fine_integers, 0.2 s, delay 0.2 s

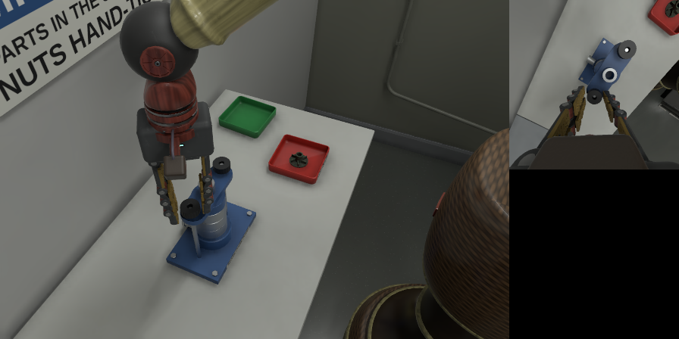R 535 434 175, 0 1 -100, -70 -72 -1, 38. Camera 229 692 670, 39 -56 -73, -82 -57 0
53452,43379,17523,-29012,11810,6,3832

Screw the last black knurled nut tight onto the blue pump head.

53460,43298,17534,-31131,-3660,-89,3834
